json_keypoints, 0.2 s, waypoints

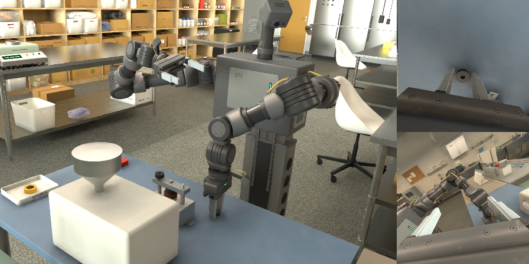R 443 -78 1265, 10 98 -14, 96 -14 -25, 110. L 525 115 856, 0 0 -100, 99 11 0, 38. Base. Camera 1436 659 1516, -77 -53 -34, -58 81 5
{"right": {"points": [430.5, -196.2, 1281.7, 380.5, -69.2, 1281.3, 505.0, -86.8, 1248.4]}, "left": {"points": [524.9, 115.8, 976.0, 553.7, 118.6, 855.9, 496.0, 112.4, 856.0]}, "base": [0.0, 0.0, 0.000]}

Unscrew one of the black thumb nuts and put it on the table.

{"right": {"points": [430.6, -196.3, 1281.7, 380.5, -69.3, 1281.3, 505.1, -86.9, 1248.4]}, "left": {"points": [524.9, 116.0, 976.1, 557.0, 119.1, 856.0, 492.5, 112.1, 856.1]}}
